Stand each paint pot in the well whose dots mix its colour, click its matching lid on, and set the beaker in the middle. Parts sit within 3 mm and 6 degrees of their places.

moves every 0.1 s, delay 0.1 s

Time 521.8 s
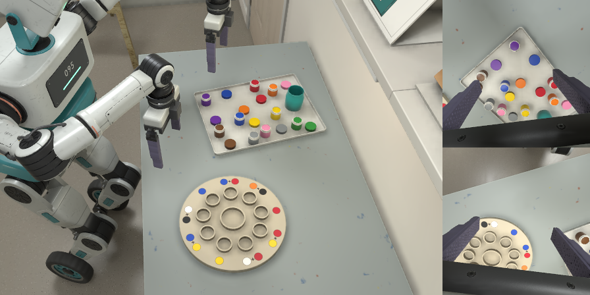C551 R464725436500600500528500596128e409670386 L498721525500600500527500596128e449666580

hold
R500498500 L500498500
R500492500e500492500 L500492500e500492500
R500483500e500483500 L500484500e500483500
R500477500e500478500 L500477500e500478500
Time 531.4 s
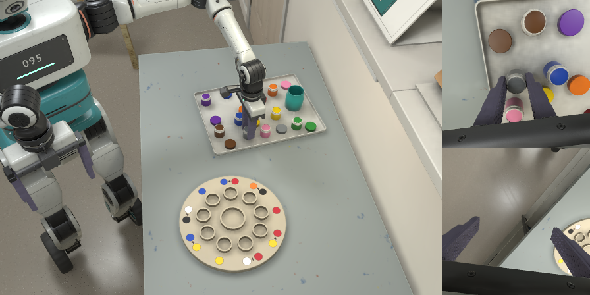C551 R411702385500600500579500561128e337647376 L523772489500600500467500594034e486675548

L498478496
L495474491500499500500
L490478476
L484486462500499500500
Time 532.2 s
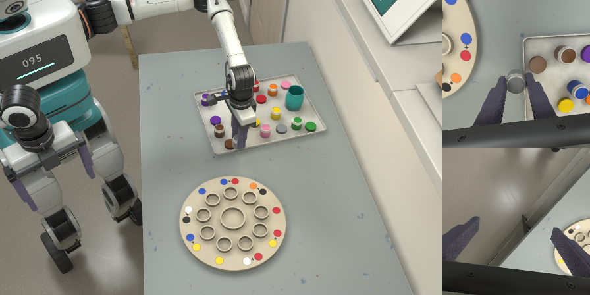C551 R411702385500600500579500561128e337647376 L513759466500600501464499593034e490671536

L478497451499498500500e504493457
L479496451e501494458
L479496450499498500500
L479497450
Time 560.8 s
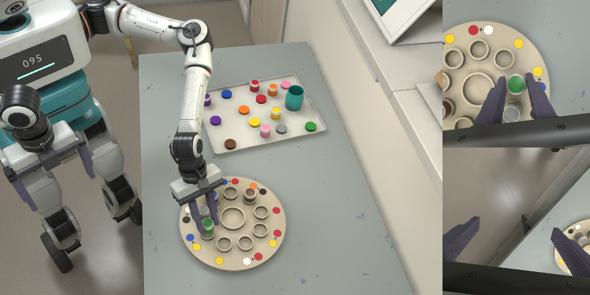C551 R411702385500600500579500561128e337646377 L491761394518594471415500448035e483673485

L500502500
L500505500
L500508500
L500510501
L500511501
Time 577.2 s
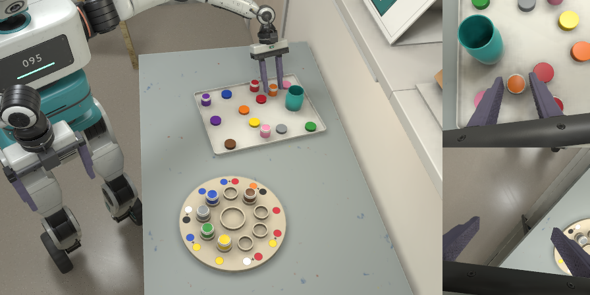C551 R411702385500600500579500561128e337646377 L549771539516588456406500466046e467687575

L500500500500500500484
hold
hold
hold
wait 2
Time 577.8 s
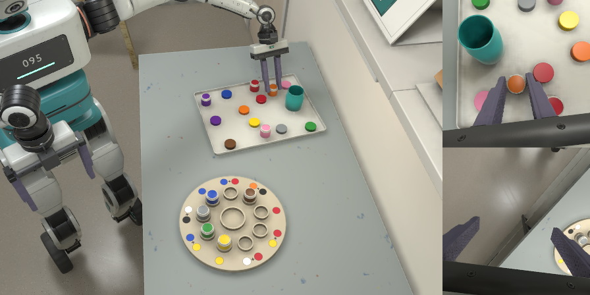C551 R411702385500600500579500561128e337646377 L549771539516588456406500467034e467687575

L500500500500500500494
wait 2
L500493500
L500486500
L499477500
L499469500
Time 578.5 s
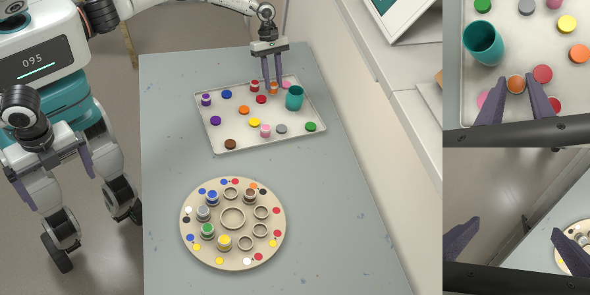C551 R411702385500600500579500561128e337646377 L549766539516588456406500466034e467687576

L499461498
L499457493e495500504
L497467477500499500500
L496482459500498500500
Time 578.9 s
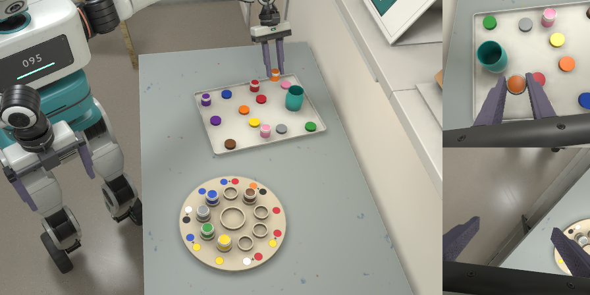C551 R411702385500600500579500561128e337646377 L548748535516588456406500466034e463686579

L494494449500497500500
L493500447499497500500
L493503446499497500500
L493503446500497500500
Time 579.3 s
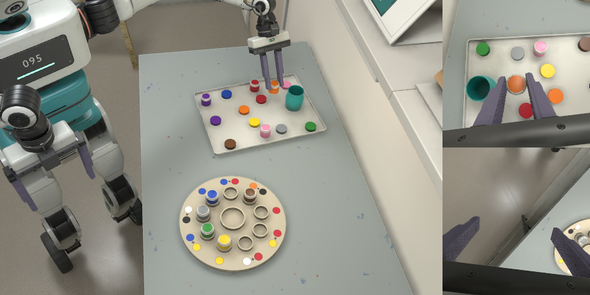C551 R411702385500600500579500561128e337646377 L545747515518588457408500462034e465684578

L494502446500496500500
L494503447499496500500
L493503447499497500500
L493502447499497500500
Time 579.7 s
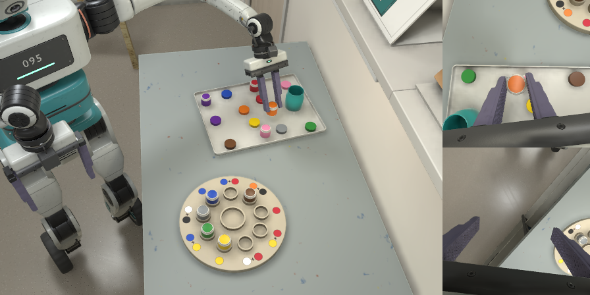C551 R411702385500600500579500561128e337646377 L542749491520588458410500457034e472680571

L493502446500497500500
L494503446500497500500
L494503447500496500500e520489464
L494502447499496500500e519489461
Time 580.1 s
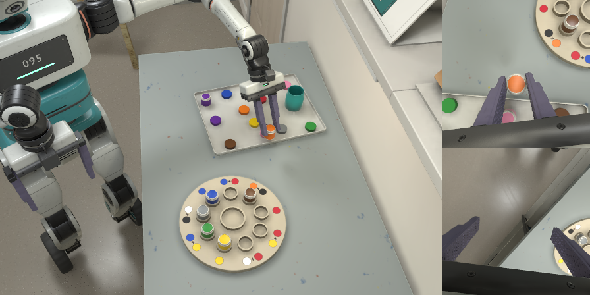C551 R411702385500600500579500561128e337646377 L539750467522589459412500453034e481677558

L494502447499497499500e517489459
L493502447500497500500
L493502447500496500500
L494503447500496500500
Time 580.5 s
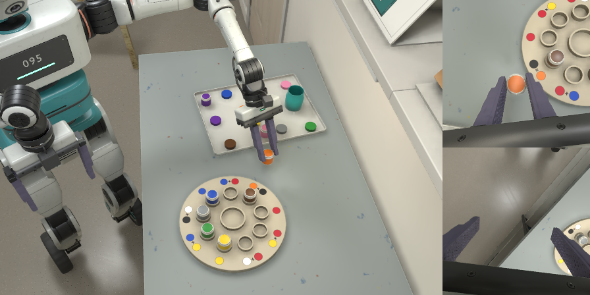C551 R411702385500600500579500561128e337646377 L535751444524589461415500448034e489672539

L494502447499497499500
L493502447499497499500
L493503447500497500500
L494502447500497500500
